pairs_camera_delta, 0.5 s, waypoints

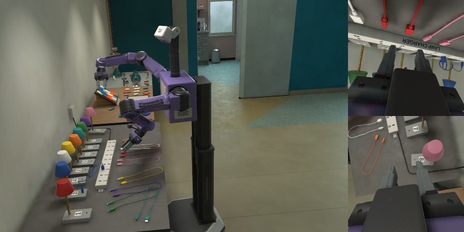R -544 -210 2300, 9 94 -32, -99 10 0, 40. L -316 201 1948, -71 70 3, 29 33 -90, 40. Base. Camera 1757, -4 -93 -36

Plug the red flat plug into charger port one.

R: position x=+0 y=+0 z=+0 | L: position x=-6 y=+43 z=+14 rotation rx=+0.1 ry=+1.1 rz=-0.6 grip=-9 | base forward=+0 left=+0 turn_left=+0.0
